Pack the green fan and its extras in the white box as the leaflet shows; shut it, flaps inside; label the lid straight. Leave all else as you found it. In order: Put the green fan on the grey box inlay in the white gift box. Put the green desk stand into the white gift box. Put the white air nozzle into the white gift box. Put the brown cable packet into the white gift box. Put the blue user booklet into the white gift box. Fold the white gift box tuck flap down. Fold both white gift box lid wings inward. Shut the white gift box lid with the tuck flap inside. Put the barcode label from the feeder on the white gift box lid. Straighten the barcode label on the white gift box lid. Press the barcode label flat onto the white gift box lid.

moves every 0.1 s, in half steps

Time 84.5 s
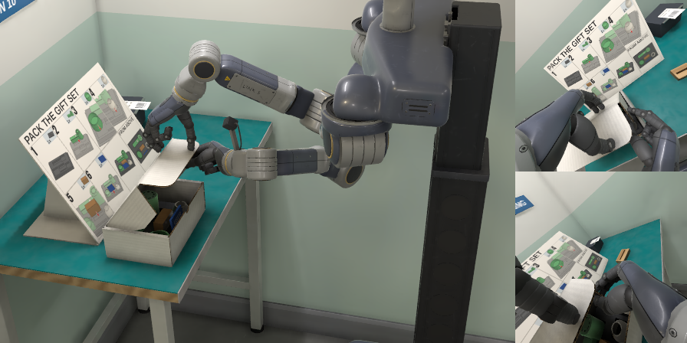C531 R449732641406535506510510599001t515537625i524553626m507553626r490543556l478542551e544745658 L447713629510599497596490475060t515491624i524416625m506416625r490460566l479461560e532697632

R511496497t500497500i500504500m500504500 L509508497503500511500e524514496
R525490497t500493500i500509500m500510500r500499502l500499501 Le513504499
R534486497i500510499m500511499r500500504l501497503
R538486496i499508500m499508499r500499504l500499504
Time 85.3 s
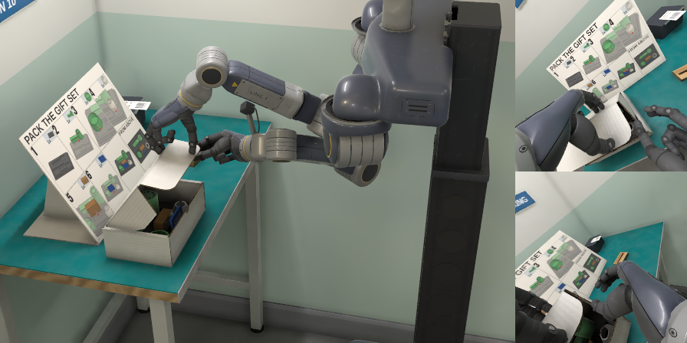C531 R457728646407537494498513599021t515529624i523565625m506565625r490540563l479539558e556748663 L447714629505600498597495475060t515491624i524415625m506415625r490460566l479461560e535699631

R501498501r500500502
Rr500500502l500500501
hold
hold
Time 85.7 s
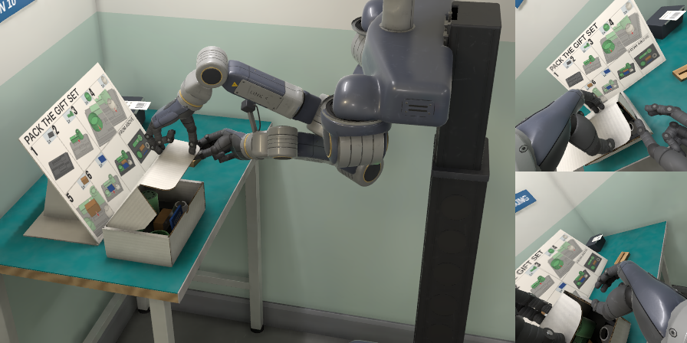C531 R457728646407537492497513599020t515529624i524565625m506565625r490540566l479539560e556748663 L447714629505600498597495475060t515491624i524415625m506415625r490460566l479461560e535699631

Lm499501501
L503498497
hold
Lm500501500
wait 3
Lt501500500m500501499
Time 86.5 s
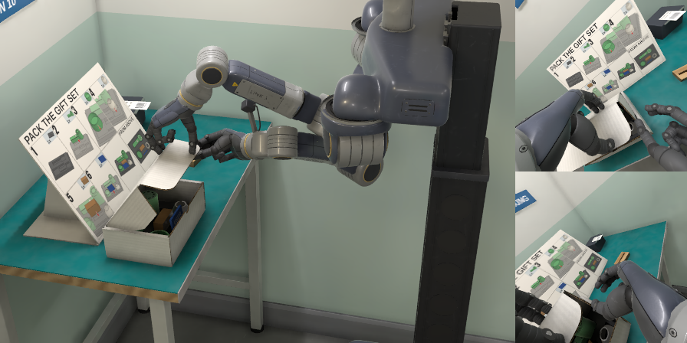C531 R457728646407537493497513599020t515529624i524565625m506565625r490540566l479539560e556748663 L447714629505600499597495475060t515491624i524415625m506415626r490460566l479461560e535699631

Re493498507
R501500501500498500500
R490510518499480507500
R477520534497460514500 Lm501501500
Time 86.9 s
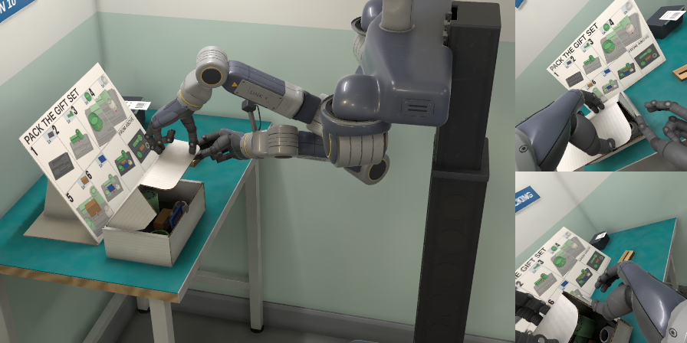C531 R455730648408534482486514598020t515529624i524565625m506564625r490540566l479539560e560748665 L447714629505600499597495475060t516491624i524415625m506416625r490460566l479461560e535699631

R466526537493456507500
R449532528489456491500
R431536521487458482500
R411536518489460477500 Lt499500500m500501500
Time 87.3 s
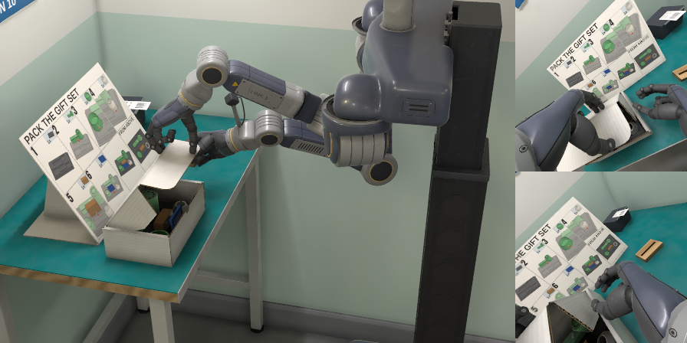C531 R443738653421537451458524587020t515529624i524565625m506564625r490540566l479539560e566748664 L447714629505600499597495475061t516491624i524415625m507416625r490460566l479461560e535699631

R400534512492462477500e394492523
R432528505496476487500e428492524
R476524498499492496500 Lm499500500
R500520492
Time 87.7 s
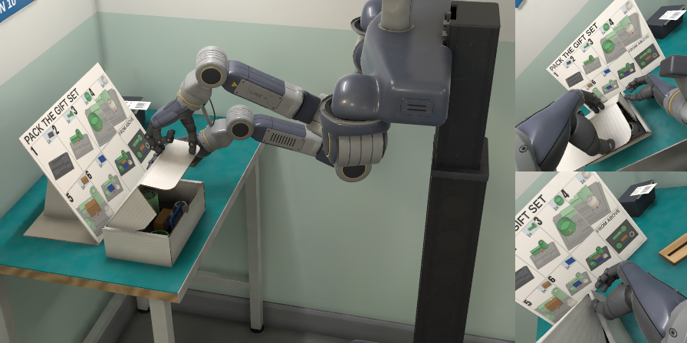C531 R431744654432542439448531580020t516529624i524565625m506564625r490540566l479539560e552747668 L447714629505600498597495475061t515491624i524416625m506416625r490460566l479461560e536699631

R503518494
R501514496t498500500 Lt500499499
Rt496500500
Rt494501500
